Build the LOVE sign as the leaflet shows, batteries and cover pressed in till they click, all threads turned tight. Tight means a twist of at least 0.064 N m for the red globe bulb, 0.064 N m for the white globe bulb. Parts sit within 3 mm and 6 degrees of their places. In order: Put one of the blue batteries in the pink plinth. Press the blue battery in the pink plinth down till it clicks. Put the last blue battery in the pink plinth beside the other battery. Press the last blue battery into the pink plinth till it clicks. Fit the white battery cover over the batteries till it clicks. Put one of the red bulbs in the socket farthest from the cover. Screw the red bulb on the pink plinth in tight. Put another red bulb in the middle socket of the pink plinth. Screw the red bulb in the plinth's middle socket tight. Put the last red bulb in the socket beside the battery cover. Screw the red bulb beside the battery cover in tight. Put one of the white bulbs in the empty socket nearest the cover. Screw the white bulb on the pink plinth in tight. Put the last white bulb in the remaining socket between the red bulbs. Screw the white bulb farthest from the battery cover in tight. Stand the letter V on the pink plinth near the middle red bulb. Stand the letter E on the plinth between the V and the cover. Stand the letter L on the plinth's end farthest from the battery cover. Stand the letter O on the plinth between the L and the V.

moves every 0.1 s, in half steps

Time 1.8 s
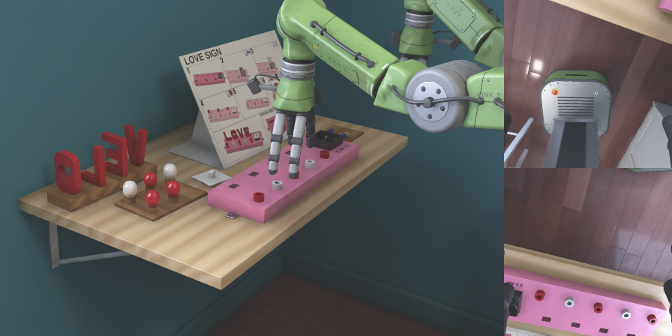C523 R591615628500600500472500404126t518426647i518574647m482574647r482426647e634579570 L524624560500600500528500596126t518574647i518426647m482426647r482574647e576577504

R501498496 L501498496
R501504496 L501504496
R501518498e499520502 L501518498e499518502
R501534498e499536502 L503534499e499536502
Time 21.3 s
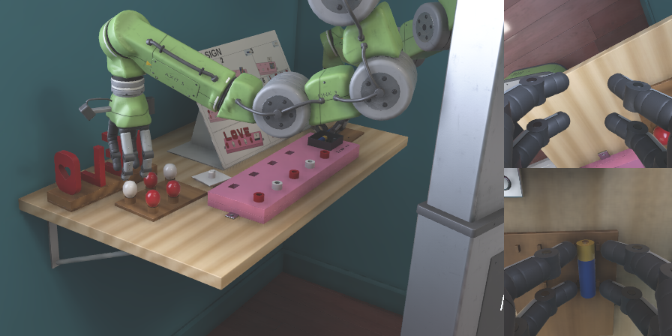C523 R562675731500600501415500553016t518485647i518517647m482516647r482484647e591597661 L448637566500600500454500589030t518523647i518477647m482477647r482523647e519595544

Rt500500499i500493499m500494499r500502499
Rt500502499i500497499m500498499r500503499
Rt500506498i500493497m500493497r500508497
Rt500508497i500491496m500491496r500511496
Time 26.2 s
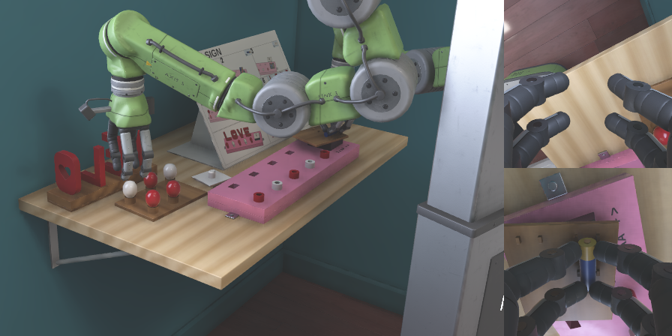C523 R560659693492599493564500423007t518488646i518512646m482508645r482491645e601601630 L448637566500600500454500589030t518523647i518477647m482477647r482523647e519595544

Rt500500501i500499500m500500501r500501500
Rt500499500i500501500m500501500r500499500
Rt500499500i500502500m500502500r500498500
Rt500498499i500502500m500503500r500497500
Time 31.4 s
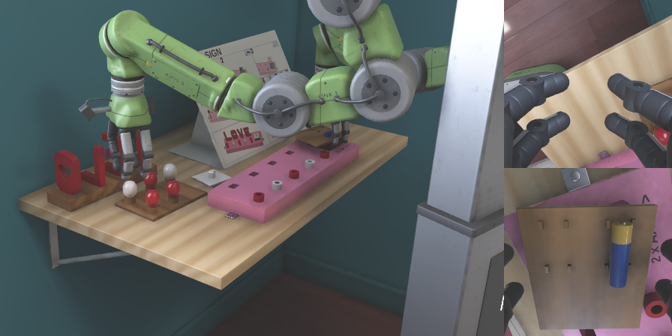C523 R553663695500600500565500424115t518434647i518565647m482566647r482435647e596602631 L448637566500600500454500589030t518523647i518477647m482477647r482523647e519595544

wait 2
Rt500502500i500497500m500496500r500504500
Ri500497500m500496500r500504500
Rt500502500m500496500
Rt500503500i500497500m500496500r500504500
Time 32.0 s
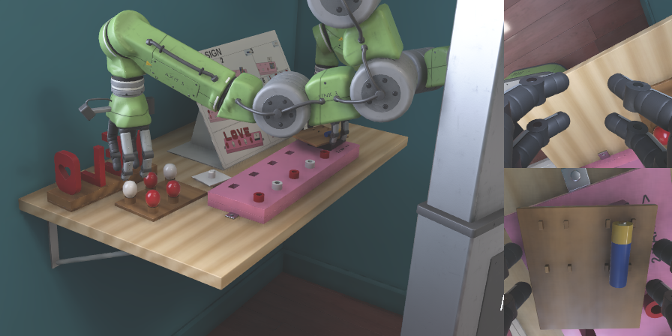C523 R553663695500600500565500424102t518441647i518559647m482558647r482442647e596602631 L448637566500600500454500589030t518523647i518477647m482477647r482523647e519595544

Rt500503500i500497500m500496500r500504500
Rt500503500i500497500m500495500r500504500
Rt500503500i500496500m500501500r500499500
Rt500502500m500495500r500505500
Rt500510501i500485501m500483501r500517501
Rt500517501i500474500m500471500r500529500
Rt500520500i500470499m500468499r500531499
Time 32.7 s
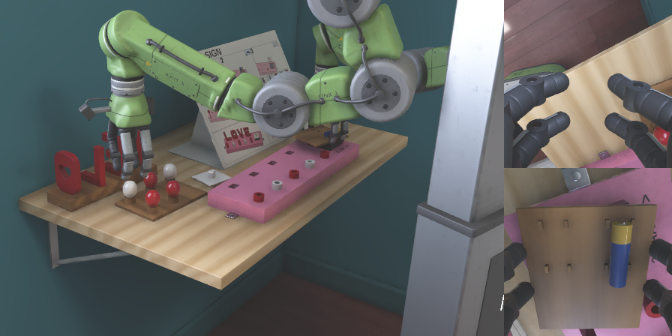C523 R553663695500600500565500424094t518445647i518555647m482555647r482445647e596602631 L448637566500600500454500589030t518523647i518477647m482477647r482523647e519595544

hold
hold
hold
Rm500475498
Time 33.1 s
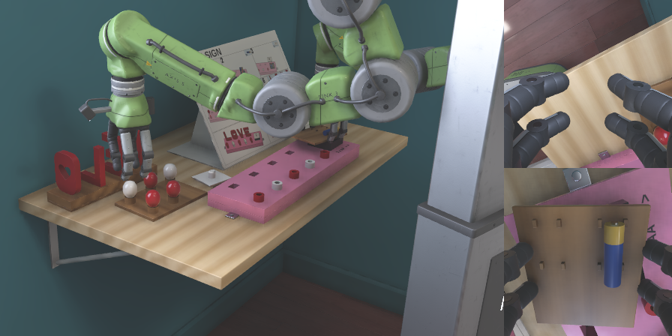C523 R553662695499600501565501424084t518449647i518550647m482550647r482448647e596602631 L448637565500600500454500589030t518523647i518477647m482477647r482523647e519595544

R503504499i500477499r500528498
R503500499
R501492498
R501482498
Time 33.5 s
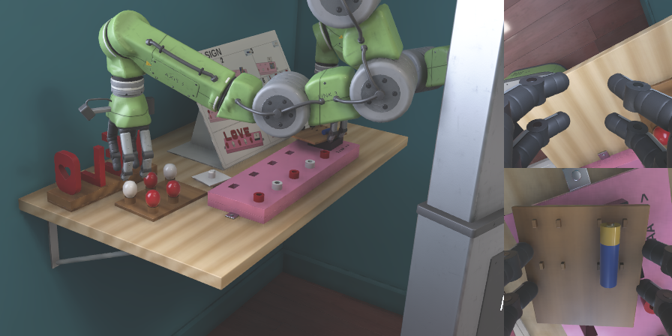C523 R553661695500600500565500424084t518450647i518550647m482549647r482448647e596602631 L448637566500600500454500589030t518523647i518477647m482477647r482523647e519595544

R503480499
R503488499
hold
hold
hold
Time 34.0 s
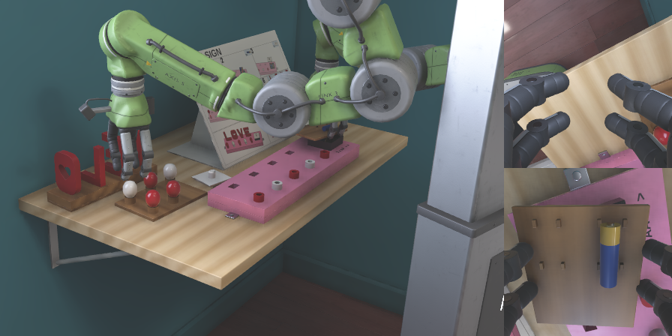C523 R553659695500600500565500424084t518450647i518550647m482549647r482448647e596601631 L448637566500600500454500589030t518523647i518477647m482477647r482523647e519595544

R503498499
hold
R506506496502500505500
R510514495506500508500
R510514495506500508500
